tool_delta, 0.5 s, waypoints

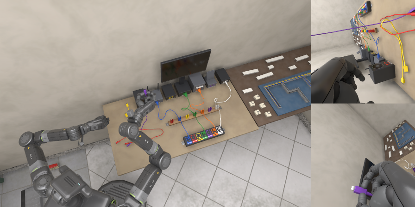R -85 884 553, -17 8 98, 98 7 17, 2, tips 17 35 106, 20 59 108, 6 45 63, -10 43 56, -22 42 51. L -391 1229 565, 10 53 84, -99 0 12, 29, tips 15 -16 124, 15 -77 126, 6 -44 74, -10 -40 66, -22 -39 60. Base. Camera 1461, -3 88 48, 100 4 0

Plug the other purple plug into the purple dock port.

R593496490498500503498t502514492i501486491m500500500r500500500l500500500 L516333462485499491500t500500500m500500500r500500500l500500500 B500500500
